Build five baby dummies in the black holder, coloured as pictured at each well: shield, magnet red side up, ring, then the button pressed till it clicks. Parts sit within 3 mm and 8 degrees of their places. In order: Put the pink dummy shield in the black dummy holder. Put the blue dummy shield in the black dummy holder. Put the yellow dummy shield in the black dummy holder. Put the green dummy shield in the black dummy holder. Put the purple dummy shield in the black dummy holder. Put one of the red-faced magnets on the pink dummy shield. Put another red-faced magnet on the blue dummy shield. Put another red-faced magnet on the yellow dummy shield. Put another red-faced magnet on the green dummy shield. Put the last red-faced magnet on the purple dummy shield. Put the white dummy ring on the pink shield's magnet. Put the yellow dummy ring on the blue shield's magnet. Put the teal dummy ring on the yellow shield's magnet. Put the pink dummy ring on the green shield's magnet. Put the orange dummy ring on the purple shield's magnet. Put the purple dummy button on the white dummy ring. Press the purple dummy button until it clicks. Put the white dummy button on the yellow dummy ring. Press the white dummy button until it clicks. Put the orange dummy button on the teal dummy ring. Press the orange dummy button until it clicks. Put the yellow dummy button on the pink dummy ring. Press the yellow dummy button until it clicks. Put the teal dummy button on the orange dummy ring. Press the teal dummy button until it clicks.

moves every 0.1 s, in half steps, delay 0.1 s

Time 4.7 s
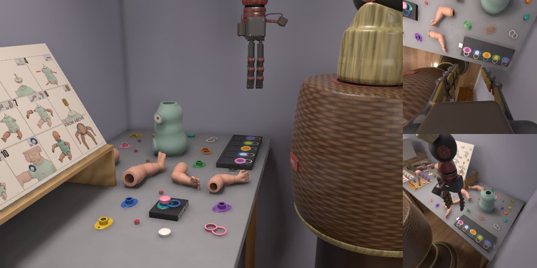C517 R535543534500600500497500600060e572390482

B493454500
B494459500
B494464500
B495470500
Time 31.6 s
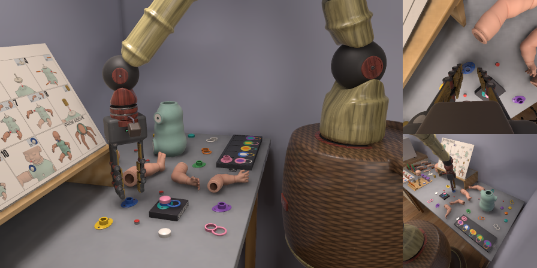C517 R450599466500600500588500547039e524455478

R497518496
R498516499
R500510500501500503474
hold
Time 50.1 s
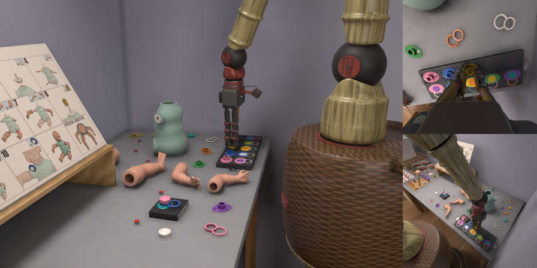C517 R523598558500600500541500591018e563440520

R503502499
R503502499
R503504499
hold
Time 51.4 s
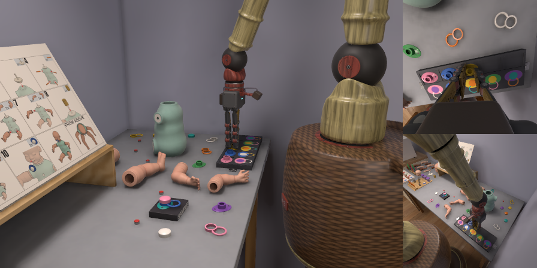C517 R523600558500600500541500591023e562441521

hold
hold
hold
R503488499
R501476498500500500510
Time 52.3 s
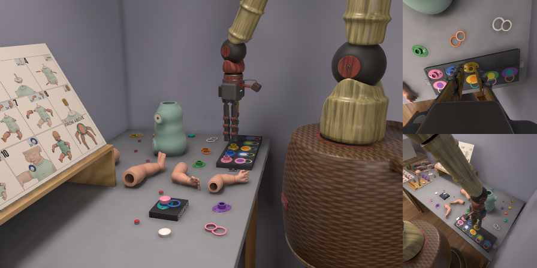C517 R522591557500600500542500591030e566436516

R443474439500512500500
R433498432500512500500
R432522429498514499500
R433536432497514501500
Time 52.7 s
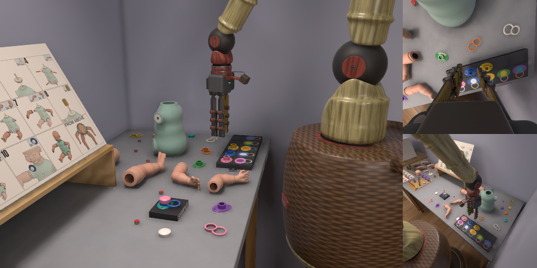C517 R510585545500600501549499587039e564434509

R438542434499512502500
R445540440499512502500
R460532454
R476524471498506504500
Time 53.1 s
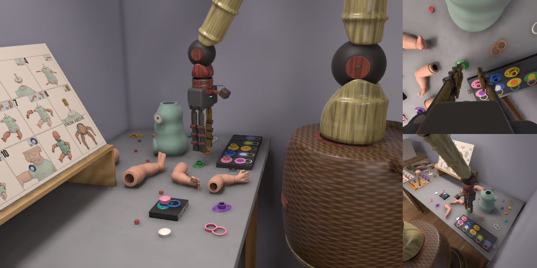C517 R496594531501600501557499582039e552439507

R489512486
R498504495
hold
hold
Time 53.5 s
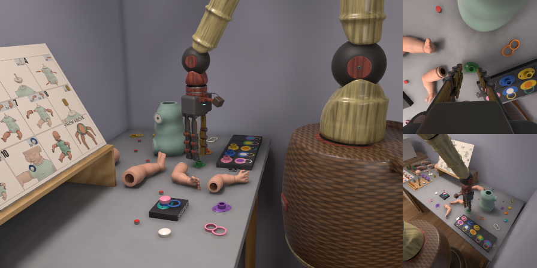C517 R492597527500600501559500580039e548442506

R500498500
hold
hold
hold
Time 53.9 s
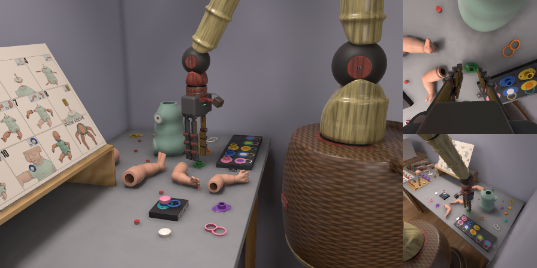C517 R492598527500600500559500580039e548442506

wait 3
R504502500
R505508503
R507516503
R505518503500500500500
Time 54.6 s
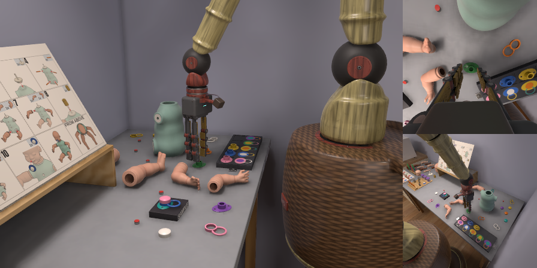C517 R493599527500600500559500580039e548442507

R505516503
R504510502
R503504499
hold
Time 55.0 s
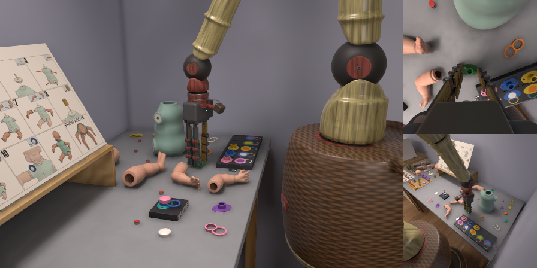C517 R493603528500600500559500581039e545444508

R503498499
R503498499500500500474
hold
hold
R502498501
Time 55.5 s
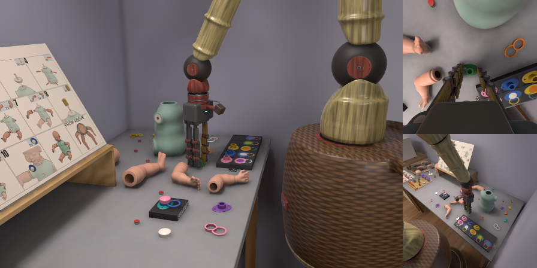C517 R493603528500600500559500581039e545445508

hold
hold
hold
hold
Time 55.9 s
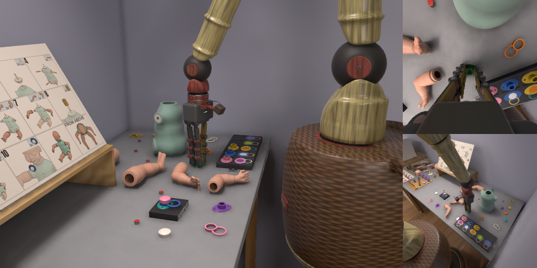C517 R493603528500600500559500581019e545445508

hold
hold
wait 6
R501488498
R503474499
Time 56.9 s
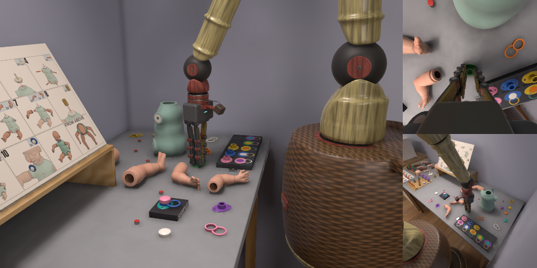C517 R494603528500600500559500581018e545445508

R506448505500498500500
R515426514500494500500
R525414532500490500500
R537418547498486499500
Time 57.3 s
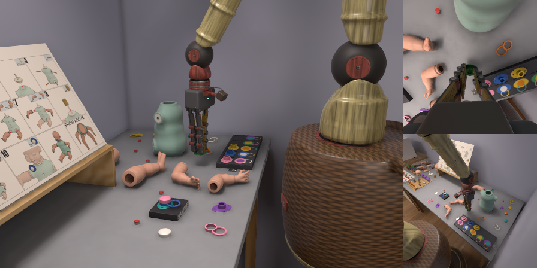C517 R495594529499600500558500582018e552439506

R545428562499482497500
R553440570501478498500
R558460577501476498500
R563478582501474498500
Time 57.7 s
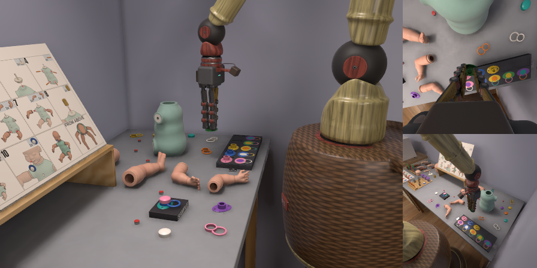C517 R505577544499600499545501590018e566432506

R564500584503474499500
R562518583503474499500
R559540575503476499500
R554558568503478499500
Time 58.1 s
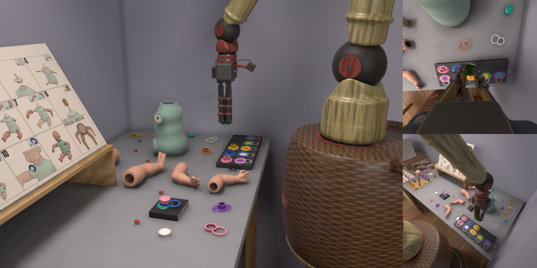C517 R519579562499600499527501596018e570432512

R544568552503482499500
R533568538503488499500
R519556520503494499500
R510542507
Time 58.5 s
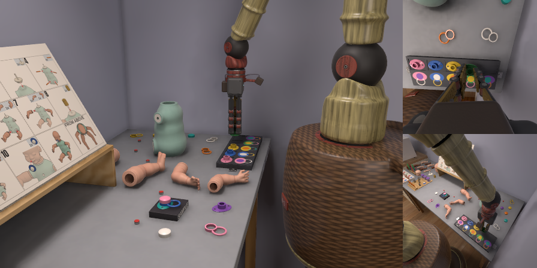C517 R527593572500600499516501599018e566438524

R503522499502498501500
R501510498
hold
hold
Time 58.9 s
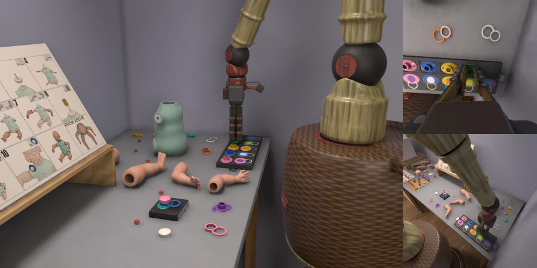C517 R527598573500600500515500599018e564442528

hold
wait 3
R505498498
R505502498
R504504500
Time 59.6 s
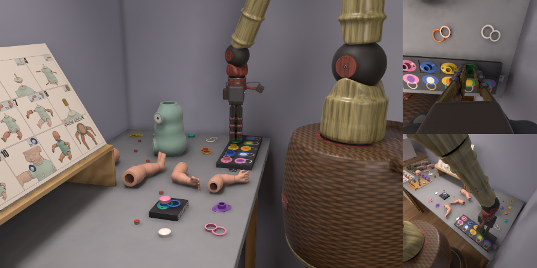C517 R527598573500600500515500599018e564442528

R503504499
R501502498
R502502496
hold
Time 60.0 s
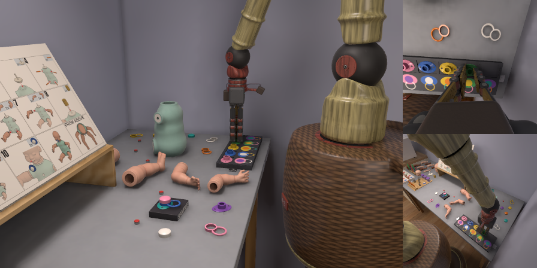C517 R527599573500600500515500599018e563442529

hold
hold
R503498499500500500510
R503496499500500500511
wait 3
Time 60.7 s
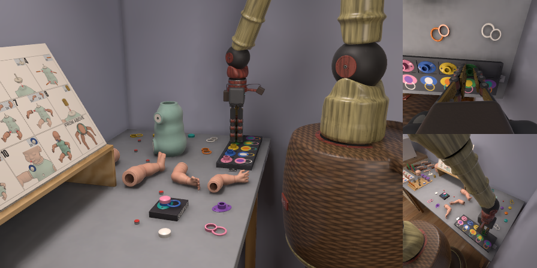C517 R527600573500600500515500599019e563443529

hold
hold
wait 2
R501486498
R502472496500500500510
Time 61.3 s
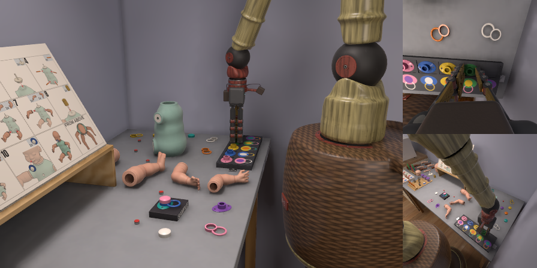C517 R527600573500600500515500599029e563443529

R499444488500502500500
R499424475500504500500
R495422451500508500500
R491436427500510500500
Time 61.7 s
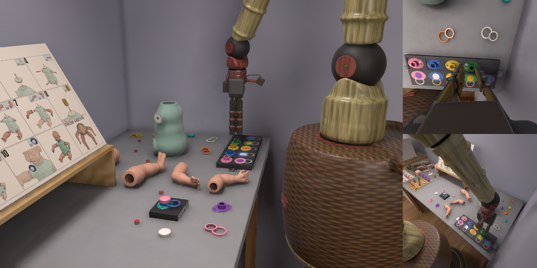C517 R527589571500600500516500599029e568437522

R486460406500514500500
R483480398498516499500
R484492392498516499500
R484496392498516499500
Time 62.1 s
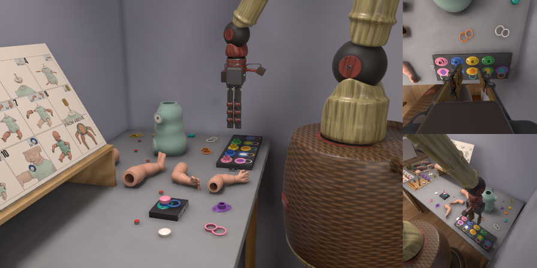C517 R524580552500600501526499597039e574431508

R486498391497518501500
R486498391497518501500
R484498390497516501500
R484500392497516501500
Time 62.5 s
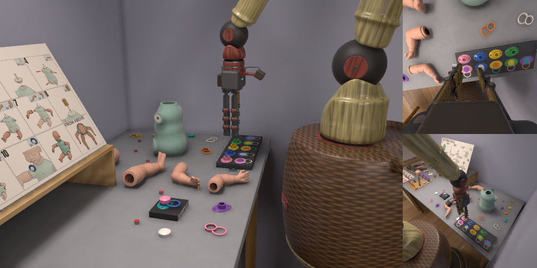C517 R520580529500600501538499593039e577429498

R484500392497518501500
R484498392496518500500
R484498392496516500500
R484500392497516501500
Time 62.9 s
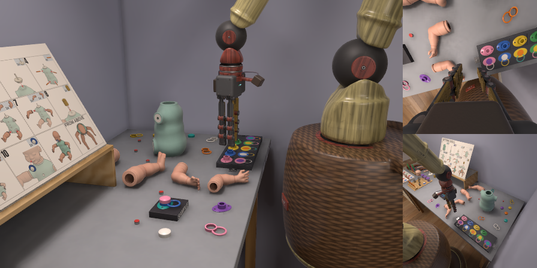C517 R516580506500600502549498587039e578428492

R484504392497516501500
R485512395496518500500
R485528399496518500500
R484544401497516501500
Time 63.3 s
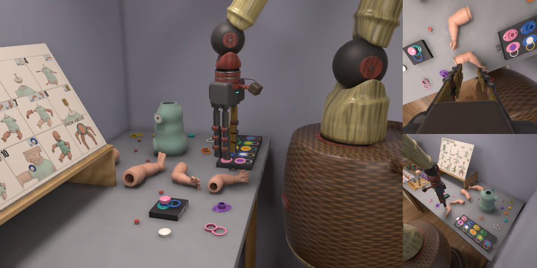C517 R512581483501600502559498580039e574429487

R486554406497514501500
R488554414497514501500
R491544436495510502500
R496534458495506502500
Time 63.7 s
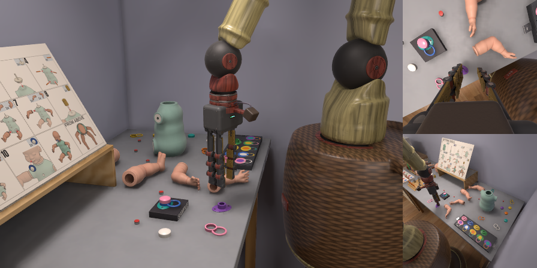C517 R508592462501600502568498573039e561435478

R501520480497504501500
R501508494
R502502501
hold
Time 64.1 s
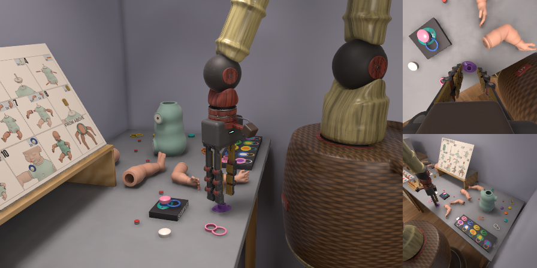C517 R507597456500600501570499571039e557438474

R502498501
hold
hold
hold
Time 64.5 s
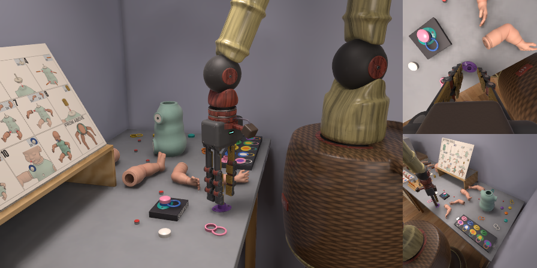C517 R507598456500600500570499571039e556438474

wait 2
R502498505
hold
R503496504
hold
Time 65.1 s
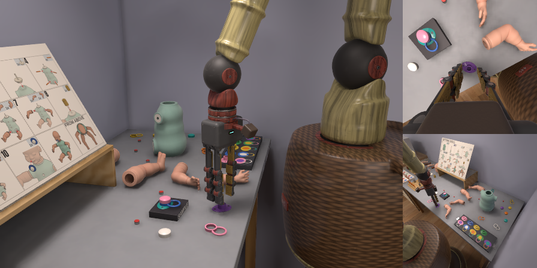C517 R507598456500600500570500571039e556438474

hold
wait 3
R501502503
R502508501
R500514500
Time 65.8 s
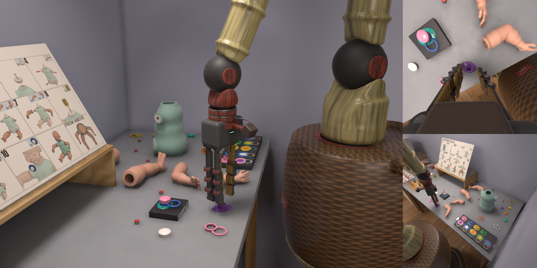C517 R507598456500600500570500571039e556438474

R498518499
R499516502
R501510503499500502474
R501504503
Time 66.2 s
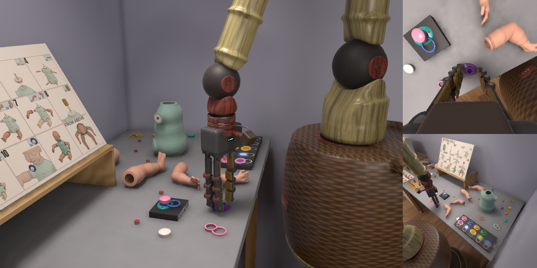C517 R507602456501600501570499571039e553441473

R504502502
hold
hold
hold
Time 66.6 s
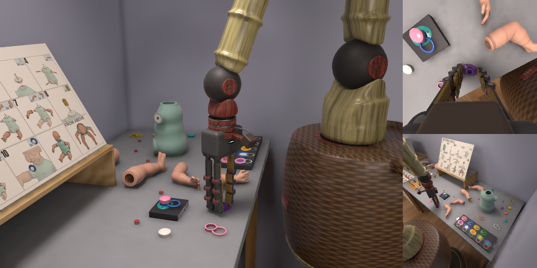C517 R507603456500600500570500571039e552441473

hold
hold
hold
R501486503
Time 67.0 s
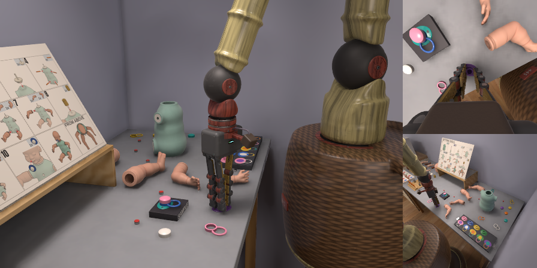C517 R507603456500600500570500571019e552441473

R503470504
R504444511500498500500
R507422523500496500500
R510412547498492499500
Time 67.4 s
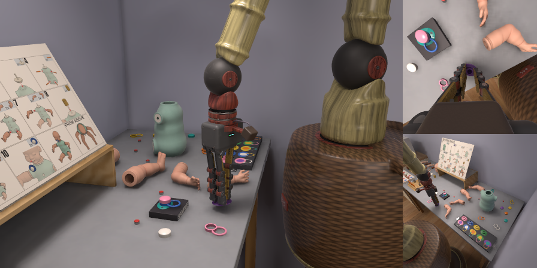C517 R507597457500600500570500572018e557438475

R513414569501488498500
R516428586501484498500
R518444596501480498500
R521466604503478499500
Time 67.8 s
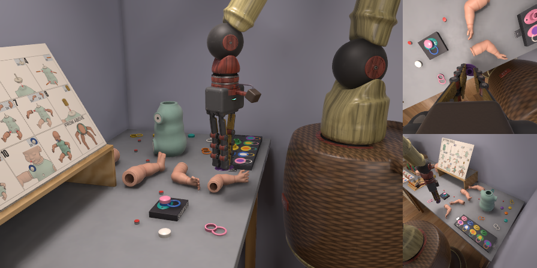C517 R509580470499600499563501577018e574429484

R521484608503478499500
R520494610503480499500
R522498611503480499500
R522498611504478500500
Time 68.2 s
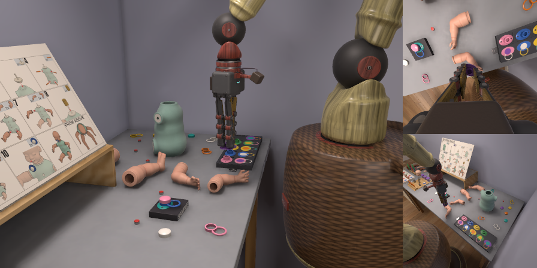C517 R513576493500600498550502586018e581427490

R522498611504478500500
R522498611504478500500
R522500611503478499500
R521498612503478499500
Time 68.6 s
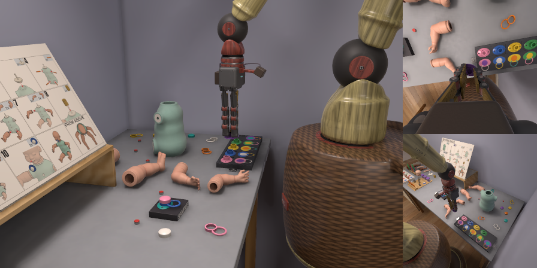C517 R518576516500600499536501593018e582427494

R521498612503478499500
R522498611503478499500
R523500609503478499500
R523500609504478500500
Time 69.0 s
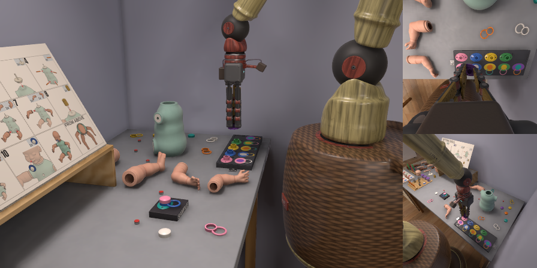C517 R522575540500600498520502598018e579428501

R523500609504478500500
R523504609503478499500
R521514608503478499500
R519534603502480501500
